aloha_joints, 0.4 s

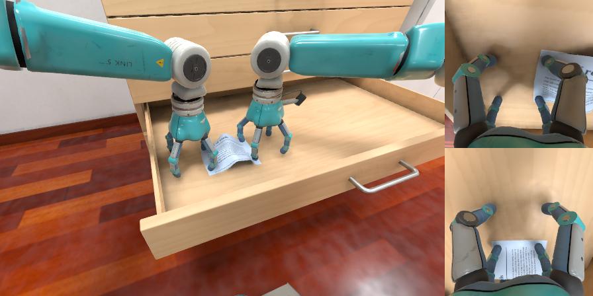R joints 57 50 -47 101 52 -90 -79, 496 -261 297, -1 -6 -100, -67 74 -4, 89, tips 0 -52 123, 53 0 123, 0 50 123, -55 0 123. L joints 96 3 -83 53 -109 75 26, 504 -78 296, 0 5 -100, 67 -75 -4, 92, tips 0 52 123, 53 0 123, 0 -53 123, -51 0 123. Torso joints 17. Camera 163 -29 607, 72 -27 -64, -34 -94 0
[1.672, 0.049, -1.451, 0.925, -1.900, 1.315, 0.446, 0.73, 0.000, 0.052, 0.123, 0.053, 0.000, 0.123, 0.000, -0.053, 0.123, -0.051, 0.000, 0.123, 0.989, 0.875, -0.812, 1.769, 0.909, -1.563, -1.371, 0.71, 0.000, -0.052, 0.123, 0.053, 0.000, 0.123, 0.000, 0.050, 0.123, -0.055, 0.000, 0.123, 0.017]

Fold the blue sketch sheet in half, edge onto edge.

[1.676, 0.019, -1.453, 0.885, -1.900, 1.314, 0.439, 0.74, 0.000, 0.053, 0.123, 0.053, 0.000, 0.123, 0.000, -0.053, 0.123, -0.054, 0.000, 0.123, 1.014, 0.827, -0.833, 1.755, 0.889, -1.583, -1.340, 0.76, 0.000, -0.053, 0.123, 0.053, 0.000, 0.123, 0.000, 0.057, 0.123, -0.054, 0.000, 0.124, 0.017]
